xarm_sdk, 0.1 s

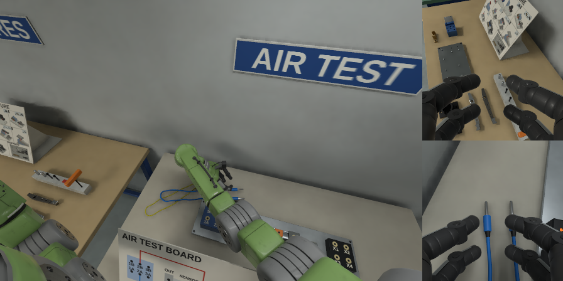R 533 -53 84, 1 -65 -76, -100 -3 1, 26, tips 18 -21 146, 18 21 146, -18 21 146, -18 -21 146. L 417 686 427, 44 62 -65, 82 -57 0, 26, tips 18 21 146, 18 -21 147, -18 -21 147, -18 21 147. Base. Camera 113 6 814, 68 2 -74, 3 -100 0
right.set_servo_cartesian([533.0, -52.5, 83.5, 179.4, -40.4, -88.1])
right.set_gripper_position(174)
right.move_thumb(18.4, -20.9, 146.4)
right.move_index(18.4, 21.0, 146.2)
right.move_middle(-18.4, 21.0, 146.2)
right.move_ring(-18.4, -21.0, 146.2)
left.set_servo_cartesian([416.5, 686.1, 427.0, 179.8, -49.7, 55.3])
left.set_gripper_position(175)
left.move_thumb(18.4, 21.1, 146.4)
left.move_index(18.4, -20.9, 146.8)
left.move_middle(-18.4, -20.9, 146.8)
left.move_ring(-18.4, 20.6, 146.8)
base.move(0.0, 0.0, 0.0)

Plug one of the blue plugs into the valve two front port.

right.set_servo_cartesian([529.8, -57.6, 85.0, 180.1, -47.8, -85.1])
right.move_thumb(18.4, -20.7, 146.4)
right.move_index(18.4, 21.1, 146.0)
right.move_middle(-18.4, 21.1, 146.0)
right.move_ring(-18.4, -21.0, 146.0)
left.set_servo_cartesian([416.7, 685.9, 427.1, 179.8, -49.7, 55.2])
left.set_gripper_position(176)
left.move_thumb(18.4, 21.2, 146.4)
left.move_index(18.4, -21.3, 146.9)
left.move_middle(-18.4, -21.3, 146.9)
left.move_ring(-18.4, 21.0, 146.9)
base.move(0.1, 0.0, 0.0)
